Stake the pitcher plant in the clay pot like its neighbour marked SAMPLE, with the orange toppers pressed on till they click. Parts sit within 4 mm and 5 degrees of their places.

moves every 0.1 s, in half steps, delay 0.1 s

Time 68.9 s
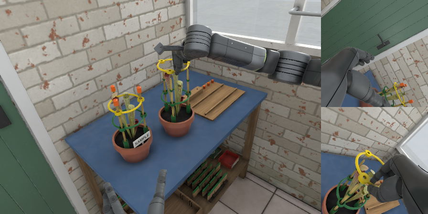C534 R508586432488595530483469593000t516539624i516555625m506545563r490543556l478542551e592577401 L479595319482492598598490518096t515512623i521394624m504394625r487393622l472396602e563653253

R502506501500504496500
R502514501499506493500
R502520501499504493500
R502522501501502494500
R502522501t501509497
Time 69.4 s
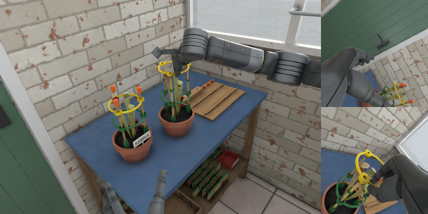C534 R508590432493595530485470594000t516539624i516555625m506545563r490543556l478542551e590577400 L479595319481492598598490518096t515512623i521394624m504394625r487393622l472396602e563653253

R502522501
R503522499
R504526500e506510506
R504530500
R502532501
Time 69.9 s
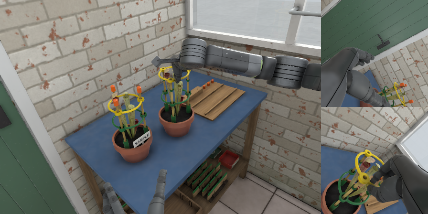C534 R508596433494595530485469594000t516539624i516555625m506545563r490543556l478542551e591580400 L479595319482492598598490518096t515512623i521394624m504394625r487393622l472396602e563653253

R501532498
R503532499
R503526499
R503518499
R503508499
